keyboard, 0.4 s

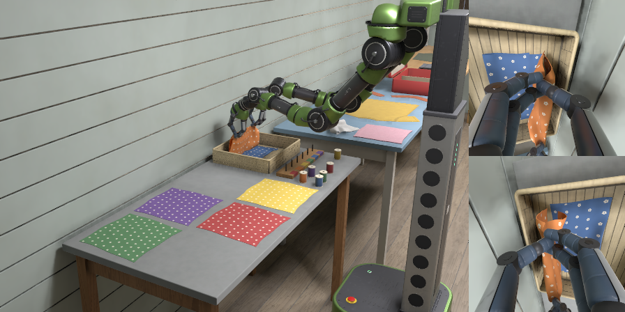R 93 763 2528, -22 97 13, 83 25 -49, 0, tips 0 2 139, 12 4 142, -12 -3 145. L -4 763 2364, -22 97 13, -83 -25 49, 0, tips 0 -7 140, 12 -14 143, -12 -4 146. Base. Camera 897, 0 35 94, 100 1 0

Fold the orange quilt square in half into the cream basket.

R> d25 f26 s15 i2 j4 L> d25 f25 s15 i2 j4
